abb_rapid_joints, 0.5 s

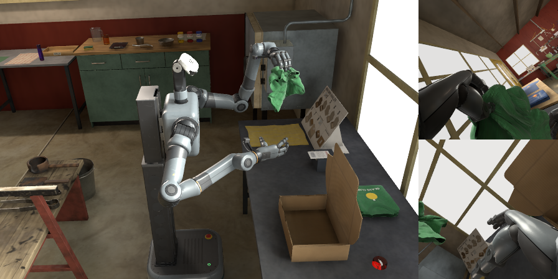R joints -23 62 2 144 40 -9 109, 483 -178 311, 29 96 0, 96 -29 -1, 96, tips 17 -13 122, 29 106 123, 6 107 125, -18 107 121. L joints 65 24 8 103 87 -80 -8, 547 30 580, 19 -74 -65, -16 63 -76, 9, tips 18 -37 122, 25 -63 125, 6 -61 126, -14 -57 120. Torso joints 632. Base. Camera 191 -1769 1210, -1 88 -48, 100 -2 -4
T_ROB_R: MoveAbsJ [-22.8,61.9,2.3,143.7,40.0,-8.7,108.9], vmax, fine, tool0;
T_ROB_R: g_MoveTo 96.0;
T_ROB_R: Set_thumb [16.9,-12.7,121.9];
T_ROB_R: Set_index [29.1,106.0,123.5];
T_ROB_R: Set_middle [5.6,107.0,124.6];
T_ROB_R: Set_ring [-18.0,106.8,121.1];
T_ROB_L: MoveAbsJ [65.3,24.0,8.1,103.3,86.9,-80.4,-7.5], vmax, fine, tool0;
T_ROB_L: g_MoveTo 9.2;
T_ROB_L: Set_thumb [18.1,-36.6,121.9];
T_ROB_L: Set_index [25.0,-63.2,125.4];
T_ROB_L: Set_middle [5.6,-61.4,125.8];
T_ROB_L: Set_ring [-13.5,-57.2,120.0];
Set_torso [632.4];
Set_base [0.0,0.0,0.0];

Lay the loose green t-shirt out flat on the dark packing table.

T_ROB_R: MoveAbsJ [-12.0,73.7,1.4,139.8,53.3,5.4,116.6], vmax, fine, tool0;
T_ROB_R: Set_thumb [16.8,-12.7,121.9];
T_ROB_L: MoveAbsJ [65.2,24.0,8.2,103.4,86.9,-80.3,-7.5], vmax, fine, tool0;
T_ROB_L: g_MoveTo 0.0;
T_ROB_L: Set_thumb [21.4,-64.5,109.0];
T_ROB_L: Set_index [23.0,-41.7,117.1];
T_ROB_L: Set_middle [5.6,-48.4,119.8];
T_ROB_L: Set_ring [-12.8,-54.3,118.9];
